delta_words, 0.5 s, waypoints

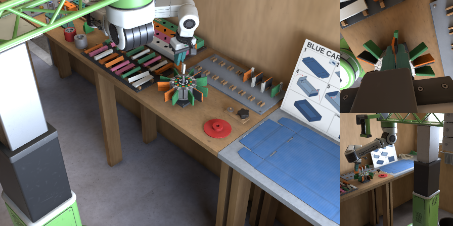R 24 1034 1522, -16 97 17, 84 4 54, 7. Base. Camera 1161, -1 65 76, 100 1 0

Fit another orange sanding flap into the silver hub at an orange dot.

R left 37 down 14 near 13 ccw 11 tipleft 1 close 7 B500500500
